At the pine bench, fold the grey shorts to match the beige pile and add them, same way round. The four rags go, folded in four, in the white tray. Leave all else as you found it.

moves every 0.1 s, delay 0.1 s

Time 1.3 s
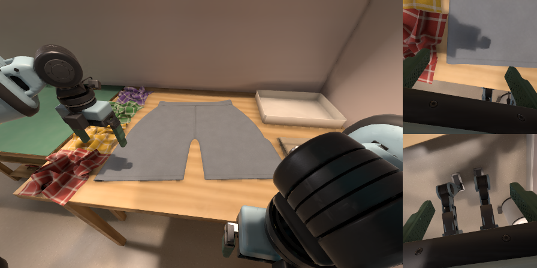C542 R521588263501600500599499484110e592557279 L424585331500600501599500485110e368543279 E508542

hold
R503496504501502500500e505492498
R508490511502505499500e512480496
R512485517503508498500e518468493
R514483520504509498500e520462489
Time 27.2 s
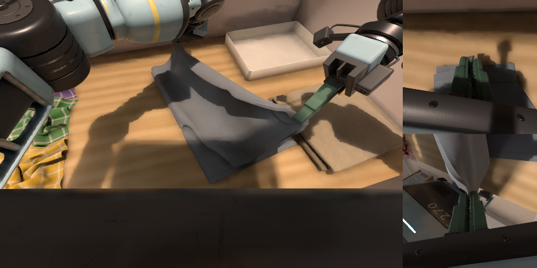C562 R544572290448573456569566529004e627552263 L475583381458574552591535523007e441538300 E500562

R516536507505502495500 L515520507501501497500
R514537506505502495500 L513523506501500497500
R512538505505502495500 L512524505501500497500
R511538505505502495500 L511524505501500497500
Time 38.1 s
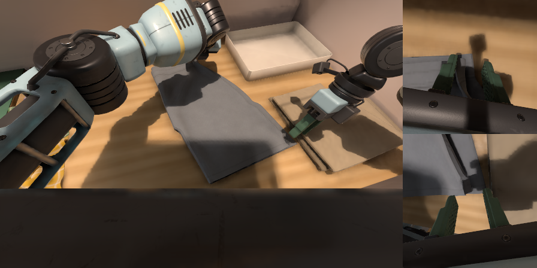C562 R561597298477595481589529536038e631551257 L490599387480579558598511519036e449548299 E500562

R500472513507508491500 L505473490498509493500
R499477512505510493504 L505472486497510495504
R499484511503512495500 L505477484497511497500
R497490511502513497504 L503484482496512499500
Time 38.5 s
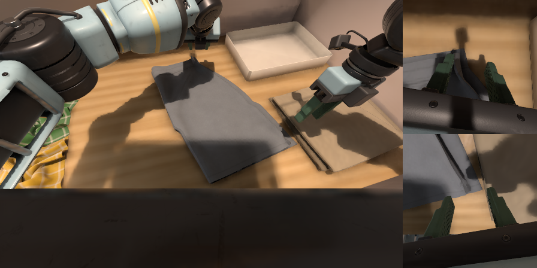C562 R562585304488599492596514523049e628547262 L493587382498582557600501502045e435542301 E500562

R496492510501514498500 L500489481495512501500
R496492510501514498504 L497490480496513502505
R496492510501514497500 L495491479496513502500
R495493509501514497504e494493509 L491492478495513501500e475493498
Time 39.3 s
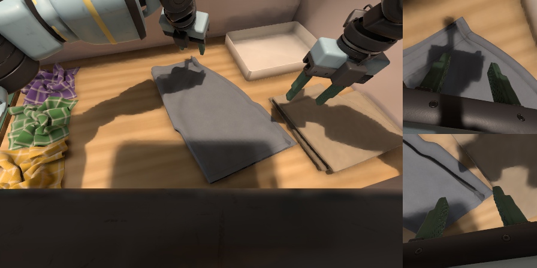C562 R558579312493600500598507481065e623543270 L486579363513589544593504465055e413538299 E500562

R492495508501514498500 L478495473495513502500
R491495508501514498504 L477496473495512502504
R491496507501514497500 L476497473495511502500e469498488
R491497507502514497504 L475497473496511501500e470497487
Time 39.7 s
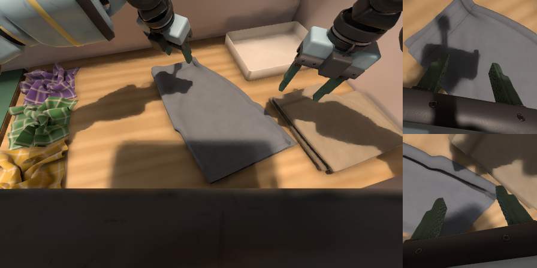C562 R554577316497600503592504461073e619541275 L476576351518592536585503448059e400537294 E500562

R490497507502514498500 L475497474496511501500e471498486
R489497506501514498504 L474498474496510501504
R488498506501514498500 L474499475496510502500
R487498506501514498504e487491511 L473499475497510502500
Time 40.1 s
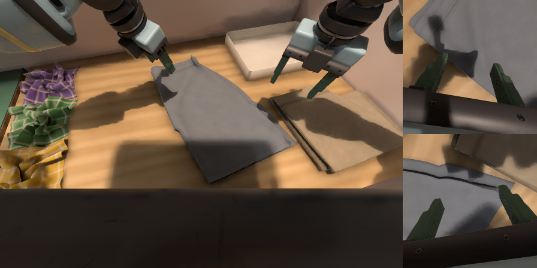C562 R550576318501600505583502445081e615540278 L466575341521593529577502436063e390537289 E500562

R487498506501514498500e487486510 L473499475497509501500
R487499505501514497504e488486509 L473499475496509501503
R486499504501514498500 L473500475496509501500
R489500503501511498500 L479501481497506501500
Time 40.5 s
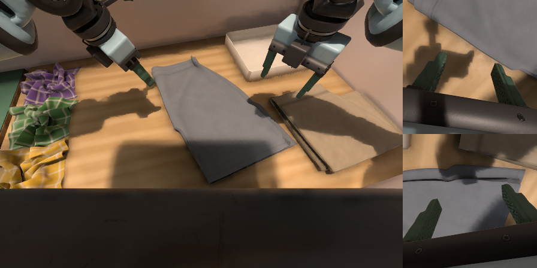C562 R544576321506600506570500428089e609536283 L455575330523595522567501426066e378538281 E500562

R494500502 L490501491499503501500
R499500501
hold
hold
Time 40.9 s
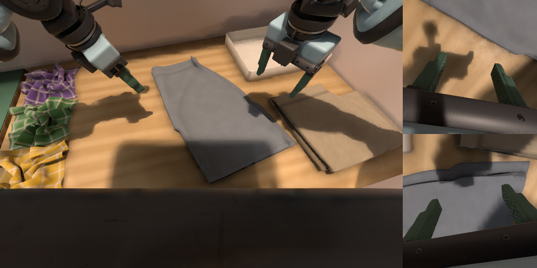C562 R542576322508599506564500423089e606535285 L451576327523595519564500423066e373538277 E500562

R491501505502503497497e488491507 L510501495501502498500
R482502511505506493494e478483513 L520504491502504496500
R479503513506506491500e472480514 L524506489502505495500
R481505512505506491497e470481513 L524507489503505495500
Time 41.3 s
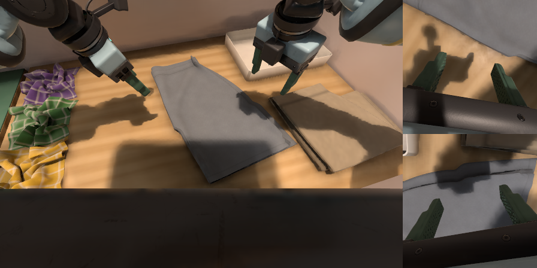C562 R536576325517598511559499419083e598529289 L457577323528594520560499420066e375539278 E500562

R484508511505506491500e470486512 L525508489503506495500
R486510510506506491500 L524510489503506495503
R487511509506506491500e472495510 L523512490503506495500
R488512508505506491495e471490508 L522514491503506494500
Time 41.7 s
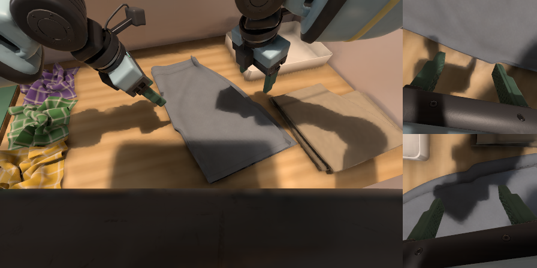C562 R531579329530594516552498415080e589526293 L467580319535591522554499416069e376542280 E500562

R490513507505506492500e473494507 L522515492503507494500
R493515507506506492497e474500507 L520516493504507494500
R495516506506506491500e476498505 L519518494504507494500
R496517504505506491500e474496504 L517518496504507494500
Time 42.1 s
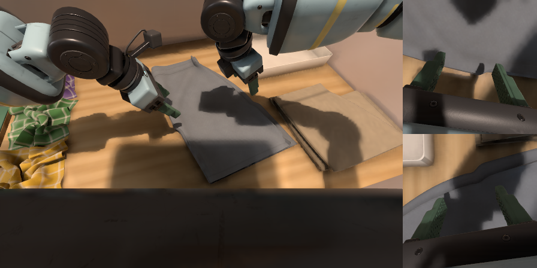C562 R527586332543588520544499410072e577524297 L476587316545586522545500411069e378548281 E500562

R498521503504504494500e481503504 L514521498503505495500
R499525503503503496500e488511504 L512522500502503496500
R500529502e492515504 L510523501501502498500
R500531501 L507525500
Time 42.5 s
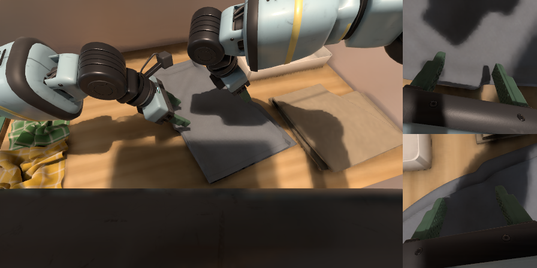C562 R526595334552583522538500408072e568525298 L482596316552583522539500408069e379554281 E500562

R500523501 L503519500
R500516500 L501514500e501504499
R500513499 L500511500
R499512500 L500510500
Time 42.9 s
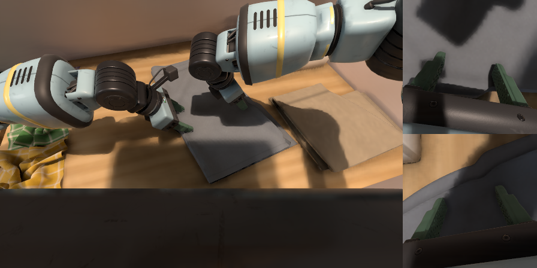C562 R527604334552583522538500408072e567531300 L483604316552583522538500408069e381559281 E500562

R500508500 L500507500
R500503500500500500497
R500502500499500500508
hold
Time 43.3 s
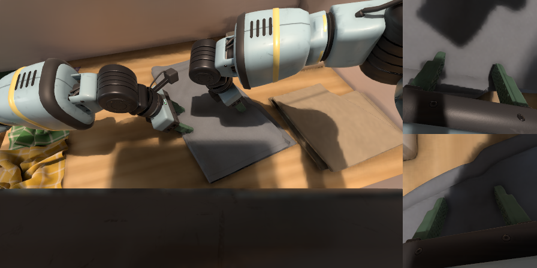C562 R526607334552582522539500408069e566533300 L483605316552582522538501408069e381559281 E500562

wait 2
R500504501
R500505501500500500490 L500506500499500500490
R500505500500500500490 L500506500499500500490
R500505500500500501490
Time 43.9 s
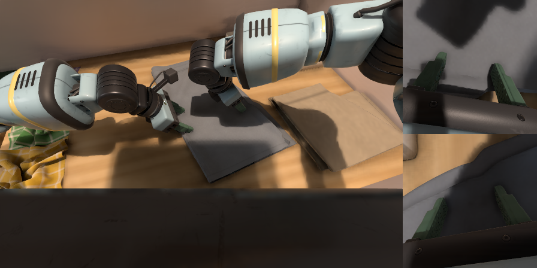C562 R526607334553582522538500408070e566533300 L483605316553582522538500408060e381559281 E500562

R500505501499500501500
hold
hold
R501505500500500501490 L499506500499500501490
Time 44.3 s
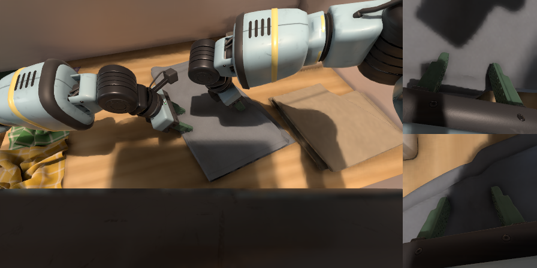C562 R526607334553582522538500408061e566533300 L483605316553582523538501408060e381560281 E500562

R501505500500500501490 L499506500499500501490
hold
R501505500499500500500
R501505500499500500490 L499506500499500501490
R500505500499500501490 L499506500499500501490
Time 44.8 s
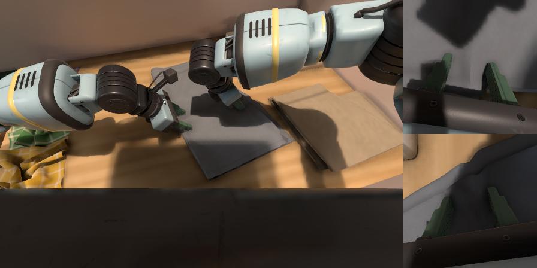C562 R526607334553582522539500408045e566533300 L483605316553582523538501408044e380560281 E500562

R500505501499500501490 L500506500499500501490
R501505501499500500490 L500506500499499501490
R501505500500500500490 L499506500499499501490
R501505500500500501490 L499506500499500501490
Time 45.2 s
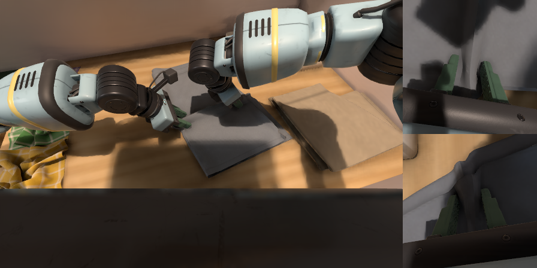C562 R526607334553582522538500408027e566533300 L483605316553582523539501408026e380560281 E500562

R501505500499500501490 L500506500499500501490
R501505500499500500490 L500506500499500501490
R501505500499500500492 L499506501499500501492
R501505500499500500492
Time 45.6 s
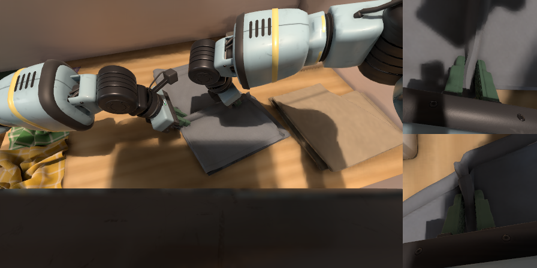C562 R526607334553582522539501408012e566533300 L483605316553582523538501408013e380560281 E500562

R501505500499500501494 L499506501499500502494
R501505500499500501494 L499506501499500502494
R501505501499500500494 L499506501499500501494
hold
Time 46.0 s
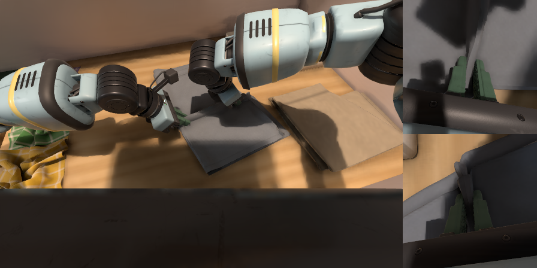C562 R526607334552582522539501408012e566533300 L483605316553582522538500408012e381560281 E500562

R501503500 L499504501
R501495500 L499496501
R501485500 L499487501
R501478500e504485498 L500479501
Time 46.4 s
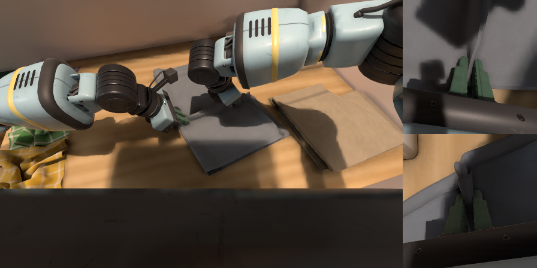C562 R526605334552582522539500408011e567531300 L483604316553582522538500408008e381558281 E500562

R501475500e503483497 L500477500e501493502
R501475500500500500500e503485497 L500477500e500486503
R500478500e502486497 L500479500
R500486500e501491498 L500486500
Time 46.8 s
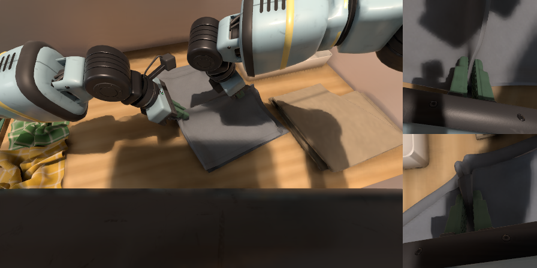C562 R526595334552583522539500408011e568525298 L483594316552582522538500408008e381553282 E500562

Re501497499
hold
hold
hold
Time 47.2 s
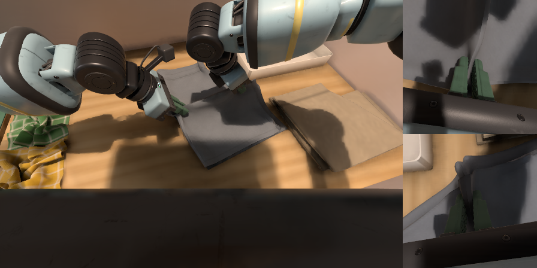C562 R526592334552583522539500408011e568524298 L483591315552582522538500408008e381552282 E500562

hold
R500487500501500500500 L500487501501500501500
R500475500502500501500 L499475501502500501500
R500469500503500501500e504479494 L499469501502500501500
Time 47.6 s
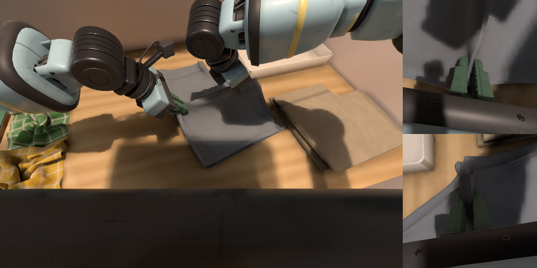C562 R526588334552582523539501408011e568523298 L483587316552582523538501408008e381551283 E500562

R500470500502500501500e501473492 L499470501502500501500
R499470501502500501500e499474492 L500470501502500501500
R499470502502500501500e501481493 L500471501502500501500
R499469502503500501500e502484493 L499470502503500501500
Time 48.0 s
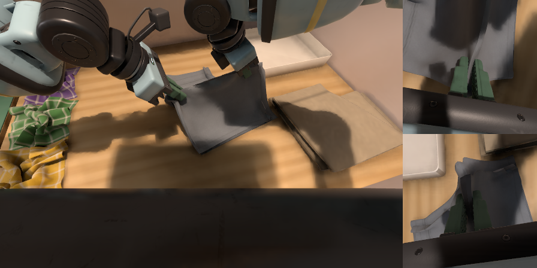C562 R526576334550583525539505408011e569513295 L483575316551582525538505408008e381544284 E500562

R499469502503500501500e502485493 L499469503503500502500
R499469503504500501500e502485493 L498469504504500502500
R498470505506500502500e502485493 L498470505506500502500
R497471507507500502500e501486493 L497471507506500503500
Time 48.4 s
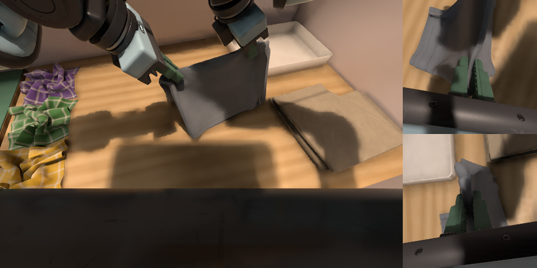C562 R525561336548582531538512408011e570505291 L482560318548582531538512408008e383535285 E500562

R496471509507500503500e499488494 L496471509507500503500
R495471511506500503500e499489494 L495472512507500503500
R495472512506500502500e497490495 L495473513506500503500
R494473514507500502500e495490495 L494473514506500502500
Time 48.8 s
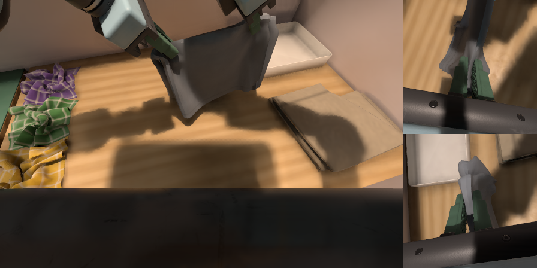C562 R524549341545580538537522410011e570500289 L480548323545581539538522410008e385528285 E500562

R494474515507500503500e494491495 L494473515506500502500
R493474516506500503500 L493474517506500503500
R493474517506500502500 L493474517507500503500
R493475518506500502500e491498500 L493475518507500502500
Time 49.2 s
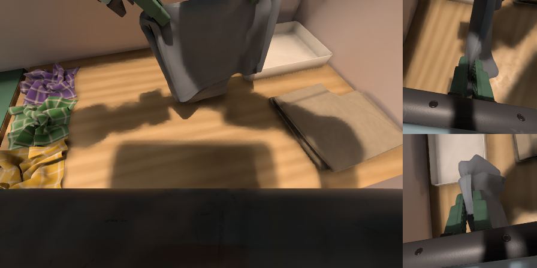C562 R521539347542579545536530412011e567497287 L478538329542579545536530412008e386524285 E500562

R493477516506499502500 L493477517506500502500
R496486510 L496486511
R498495504502500500500 L499495504
hold
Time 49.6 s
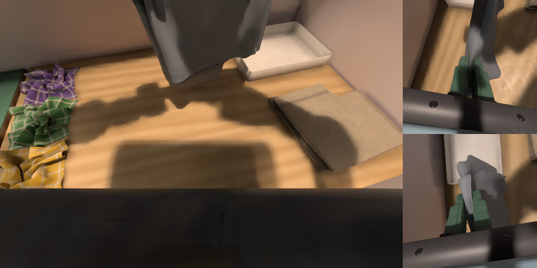C562 R519531352541577550536537414011e564497287 L475531334541577550536537414008e387521285 E500562

hold
hold
hold
hold
